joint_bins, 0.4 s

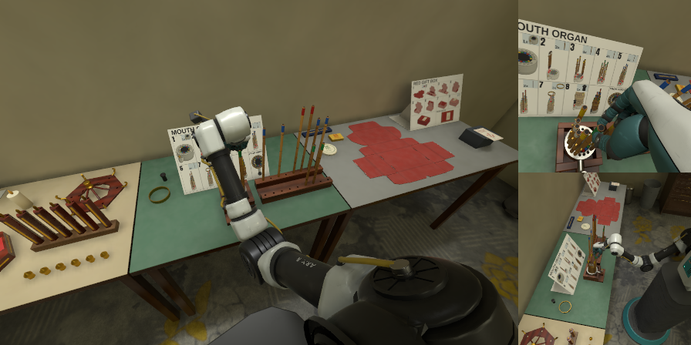R joints 37 -2 95 -17 -94 40, 591 -251 307, 17 19 -97, 75 -66 0, 1, tips 15 33 124, 16 56 126, 7 43 74, -10 40 66, -21 39 59. Torso joints 456. Base. Head -32 44. Camera 62 -47 762, 61 -38 -70, -53 -85 0

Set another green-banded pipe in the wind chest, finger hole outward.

128 133 130 141 128 118 0 128 132 127 129 125 127 128 128 124 128 128 124 129 128 126 128 128 128 128 128 128
